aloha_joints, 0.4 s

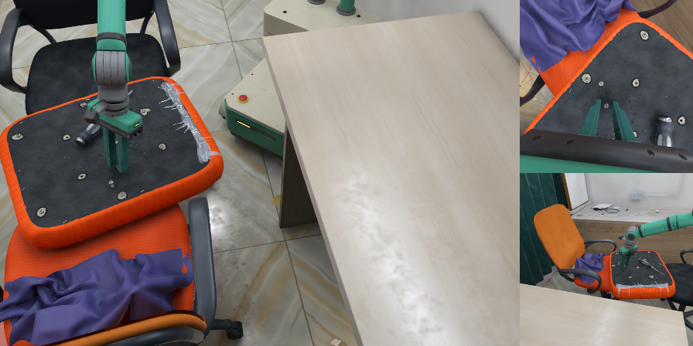R joints 29 70 -105 62 68 -57 40, 801 32 665, 24 1 -97, 4 -100 0, 27. Camera 1284 775 1684, -51 -33 -79, -55 83 1
[0.504, 1.218, -1.824, 1.087, 1.192, -1.003, 0.703, 0.21]

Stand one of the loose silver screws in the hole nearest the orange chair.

[0.500, 1.217, -1.823, 1.083, 1.192, -1.003, 0.703, 0.21]
